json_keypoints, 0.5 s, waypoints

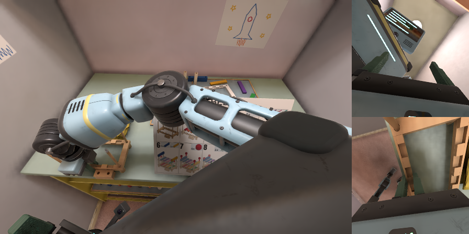R 481 129 35, 0 -1 -100, 85 -53 0, 16. L 225 92 305, 0 -20 98, 77 63 13, 110. Base. Head -30 50. Camera 162 -39 547, 56 -32 -76, -50 -87 0
{"right": {"points": [481.2, 129.3, 154.7, 466.1, 138.2, 34.6, 496.3, 119.1, 34.7]}, "left": {"points": [225.1, 115.8, 187.8, 274.5, 132.9, 313.8, 175.1, 51.0, 296.9]}, "base": [0.0, 0.0, 0.000], "head": [-0.525, 0.871]}

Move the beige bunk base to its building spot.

{"right": {"points": [480.7, 128.4, 154.7, 459.6, 142.1, 34.6, 502.8, 114.9, 34.8]}, "left": {"points": [225.2, 116.1, 188.2, 274.5, 133.2, 314.3, 175.1, 51.2, 297.3]}, "base": [0.1, 0.1, 0.000]}
